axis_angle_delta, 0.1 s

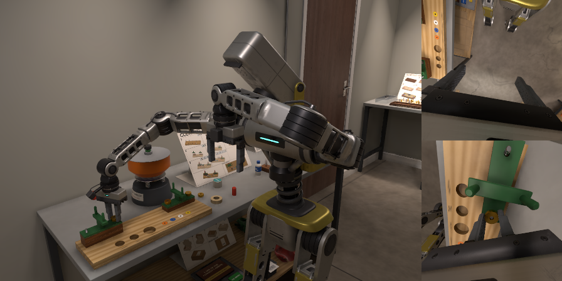R 456 -474 95, 0 0 -100, 41 -91 0, 28. L 276 -37 392, 0 0 -100, 0 100 0, 110. Base. Camera 939 638 773, -63 -71 -31, -74 67 -3

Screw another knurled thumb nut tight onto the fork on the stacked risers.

right gripper: 3.9
left position: 0.0 0.0 0.0
